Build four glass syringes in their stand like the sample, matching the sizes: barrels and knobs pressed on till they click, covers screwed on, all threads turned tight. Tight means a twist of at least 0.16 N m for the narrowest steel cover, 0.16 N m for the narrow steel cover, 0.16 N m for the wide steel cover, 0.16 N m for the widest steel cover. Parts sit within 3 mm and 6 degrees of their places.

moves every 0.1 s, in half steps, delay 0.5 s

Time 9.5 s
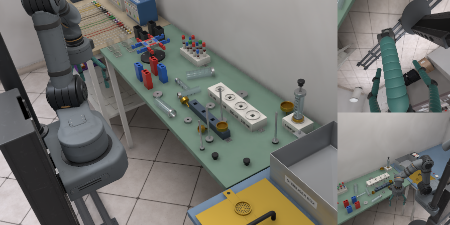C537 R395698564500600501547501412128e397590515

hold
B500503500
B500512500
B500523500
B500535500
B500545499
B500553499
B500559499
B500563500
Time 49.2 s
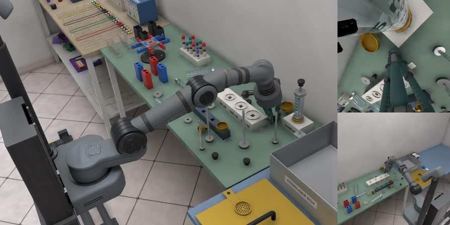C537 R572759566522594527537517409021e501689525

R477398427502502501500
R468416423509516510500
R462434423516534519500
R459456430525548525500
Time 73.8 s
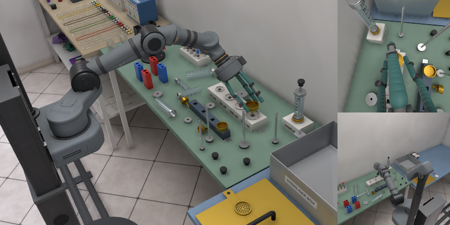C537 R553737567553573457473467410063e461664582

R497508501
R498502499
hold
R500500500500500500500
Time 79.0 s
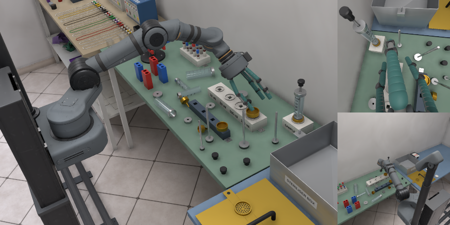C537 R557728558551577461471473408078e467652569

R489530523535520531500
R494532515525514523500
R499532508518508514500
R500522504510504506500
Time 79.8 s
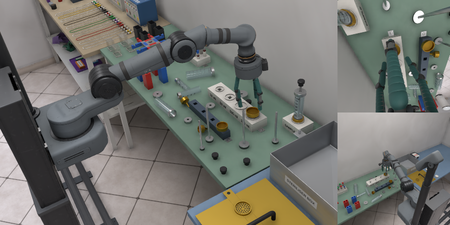C537 R551739568507600500449504414078e489661552

R504520495
R503528497
R503530499
R502520501
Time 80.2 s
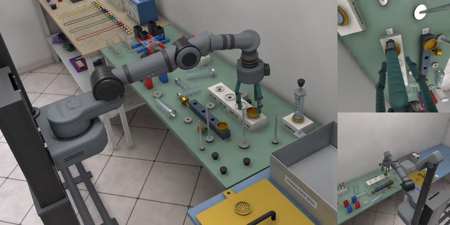C537 R551741569504600504447506415078e491665549

hold
R500500500
hold
R500500500500500500470
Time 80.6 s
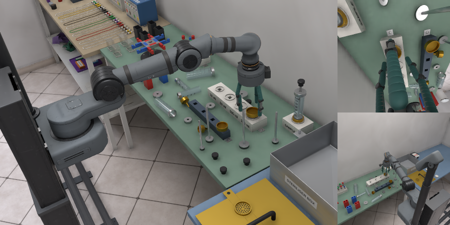C537 R551745568504600505447506415078e492667549

hold
hold
hold
hold
hold
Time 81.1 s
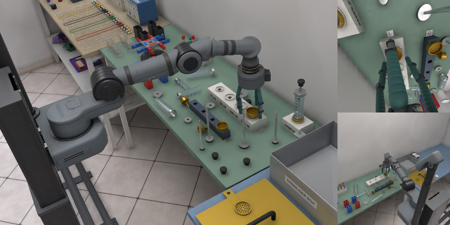C537 R552748569504600504447506415078e492669549

hold
hold
R500500500500500500494
hold
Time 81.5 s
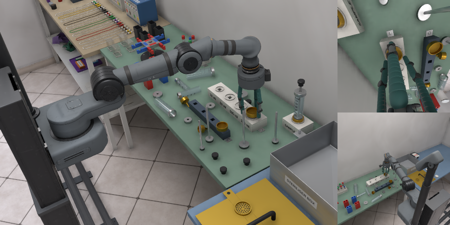C537 R552748568504600504447506415059e492669549

hold
hold
hold
R498496499
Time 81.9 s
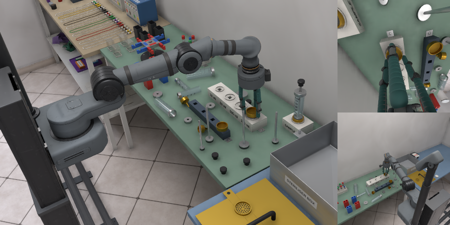C537 R552748568504600504447506415053e492669549

hold
R498502499
R499510502500496500500
R500512500498468499500
R500512500498436499500
R502512501496422499500
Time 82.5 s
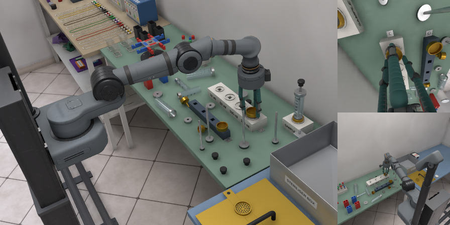C537 R552747568504600504447506415053e492669549

R503512499497420497500
R501512498497418497500
R498508499498420499500
R498506499496420499500
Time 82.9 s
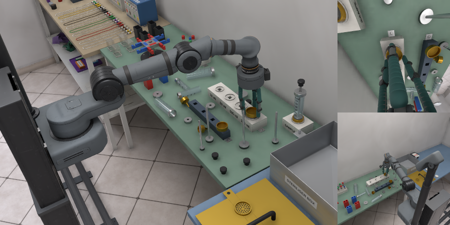C537 R551748568504600504462506408053e492668549

R499500497497418497500
R498500499497418497500
R500500500497416497500
R498500499497416497500
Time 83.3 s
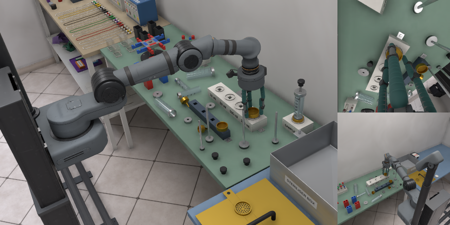C537 R552749568504600505520504402053e493666548

R500500500497424497500
R499502497498462499500
R498504499500502500500
R498508499500512500500
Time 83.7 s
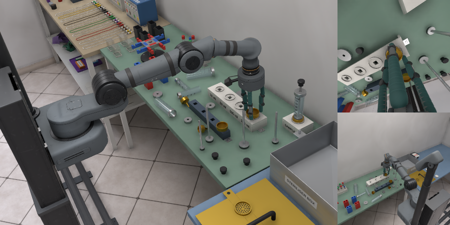C537 R552749568504600505576500435054e493668546

R498506499
R498508499
hold
hold
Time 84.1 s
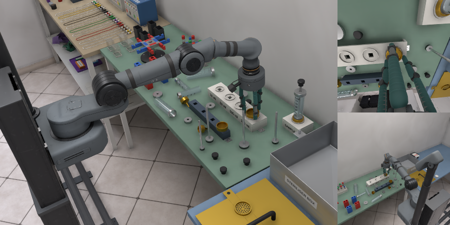C537 R552750568504600505591498459053e494668546

R498508499499502502517
hold
R500504500
hold
hold
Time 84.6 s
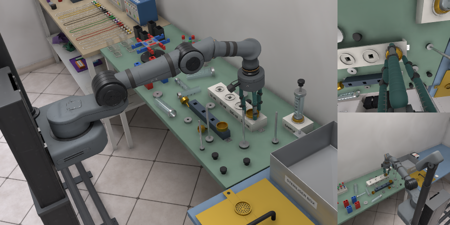C537 R552750568504600505590498457053e493668546

hold
hold
hold
R498476499
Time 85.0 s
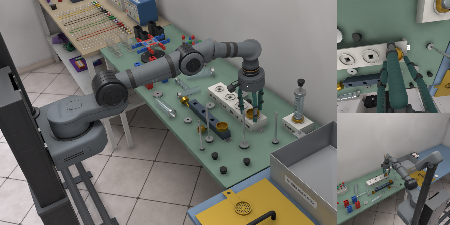C537 R551751568504600504590499457070e494669546

R495454496500496500500
R478452489500490500500
R456466485497484501500
R442472479497480501500
R424480475497474503500e463410473
R414488468496472505500
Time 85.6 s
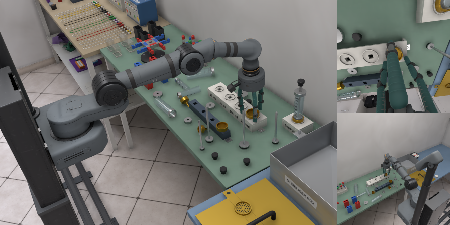C537 R551747568504600504590498457070e493664545

R412494466496472505500
R417500470496474505500
R428510476496478505500
R447520481498482506500
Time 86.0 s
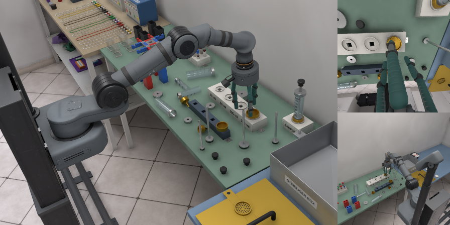C537 R542740564504600503595497469070e487643541

R470532488498488506500
R489536496
R496522500499498502500
R500506500
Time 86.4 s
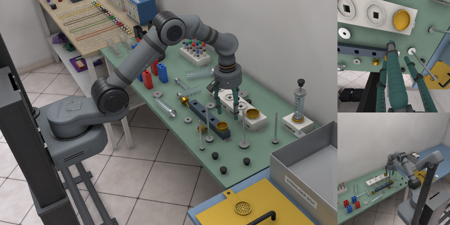C537 R525739557502600501599498489070e478631536

hold
hold
R500512500
R499522502
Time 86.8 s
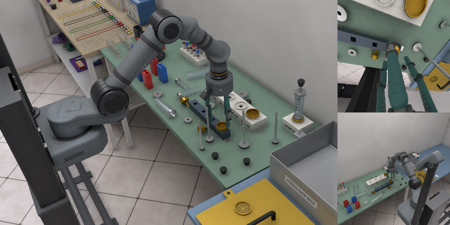C537 R519744555500600500600500496070e479632536

R500530500
R500530500
R500520500
hold
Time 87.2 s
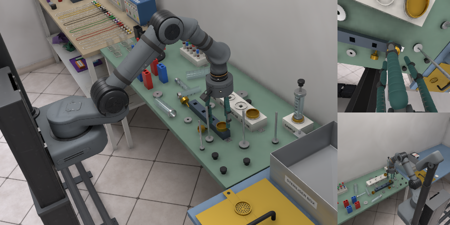C537 R519745555500600500600500497070e480633536

R500500500
hold
R502500501500500500471
hold
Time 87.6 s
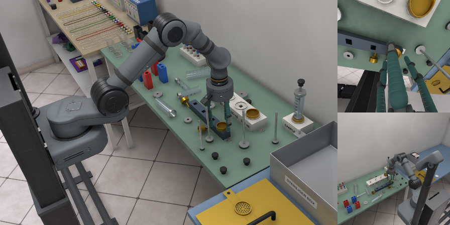C537 R519751555500600500600500497070e482636537

R500500500
hold
hold
hold
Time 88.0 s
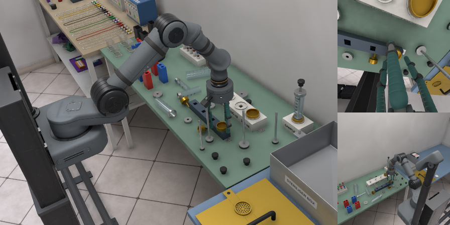C537 R519752555500600500600500497070e482636537

hold
hold
R500500500500500500494
hold
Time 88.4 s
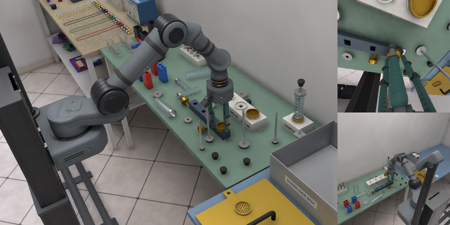C537 R519752555500600500600500497046e482636537

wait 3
R500464500
R504430506500506500500
R527422534500528500500
R554438566499554497500
R572460590499566497500
R576476596500566496500
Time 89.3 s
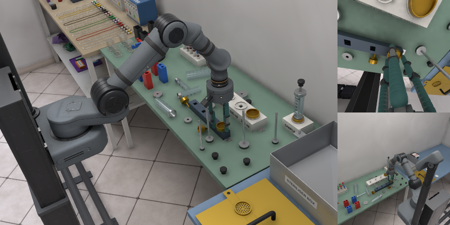C537 R519752555500600500600500497046e482636537

R567488582502554494500
R554496566502544494500
R544504552501536496500
R532526538501528496500
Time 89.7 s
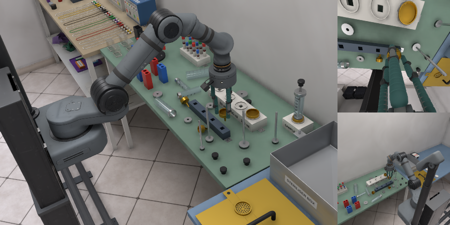C537 R525737562500600500597500476046e479633540

R521540523501520496500
R511526511501512498500
R506508502501504498500
hold
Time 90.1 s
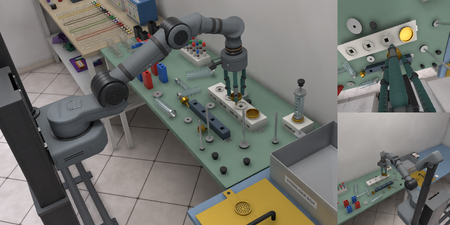C537 R538734580502600500579499439046e485648554

hold
R499506502
R497514501
R497526501
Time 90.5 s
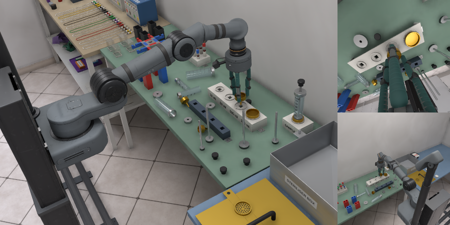C537 R542740586503600500568498427046e487663559

R500532500
R501534498
R502528501500506500500
R500516500502534501500
